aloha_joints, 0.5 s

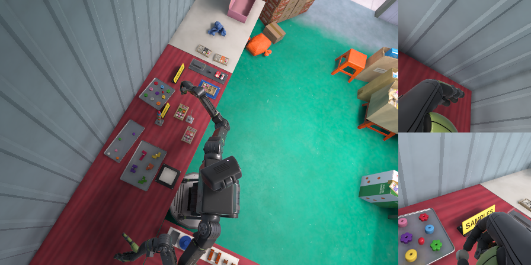R joints -26 43 64 95 40 -68 45, 266 -726 156, 43 5 -90, 21 -98 5, 4, tips 18 32 106, 18 60 107, 6 43 69, -10 41 61, -22 40 55. L joints 39 52 -5 139 29 -104 149, 477 323 425, 93 -33 -18, -23 -88 42, 96, tips 15 12 123, 21 -106 124, 4 -106 125, -13 -107 122, -28 -104 102. Torso joints 456. Base. Camera 289 178 1761, -11 -34 -93, -99 -7 14
[0.678, 0.908, -0.095, 2.432, 0.504, -1.818, 2.602, 1.00, 0.015, 0.012, 0.123, 0.021, -0.106, 0.124, 0.004, -0.106, 0.125, -0.013, -0.107, 0.122, -0.028, -0.104, 0.102, -0.462, 0.742, 1.121, 1.667, 0.706, -1.190, 0.781, 0.04, 0.018, 0.032, 0.106, 0.018, 0.060, 0.107, 0.006, 0.043, 0.069, -0.010, 0.041, 0.061, -0.022, 0.040, 0.055, 0.456, 0.000, 0.000, 0.000]

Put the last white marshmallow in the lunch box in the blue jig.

[0.679, 0.908, -0.096, 2.432, 0.504, -1.819, 2.602, 1.00, 0.015, 0.012, 0.123, 0.021, -0.106, 0.124, 0.004, -0.106, 0.125, -0.013, -0.107, 0.122, -0.028, -0.104, 0.102, -0.546, 0.717, 1.179, 1.418, 0.513, -1.111, 0.789, 0.02, 0.018, 0.034, 0.105, 0.019, 0.058, 0.107, 0.006, 0.043, 0.069, -0.010, 0.041, 0.062, -0.022, 0.040, 0.055, 0.456, 0.000, 0.000, 0.000]
